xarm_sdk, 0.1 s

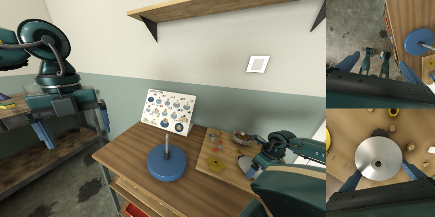R 186 -607 29, 10 -5 -99, -9 -100 4, 110. L 416 24 333, 0 0 -100, 0 -100 0, 110. Base. Head -30 25. Camera 109 -46 516, 79 -45 -42, -50 -87 0
right.set_servo_cartesian([185.9, -606.8, 29.3, 177.8, -6.0, -4.8])
right.set_gripper_position(850)
left.set_servo_cartesian([415.9, 23.6, 332.7, 180.0, 0.0, 0.0])
left.set_gripper_position(850)
base.move(0.0, 0.0, 0.0)
head.move(-30.0, 24.9)

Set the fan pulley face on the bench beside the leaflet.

right.set_servo_cartesian([185.8, -606.8, 29.3, 177.8, -6.0, -4.9])
right.set_gripper_position(804)
left.set_servo_cartesian([415.9, 23.6, 332.6, 180.0, 0.0, 0.0])
base.move(-0.1, 0.2, 0.0)
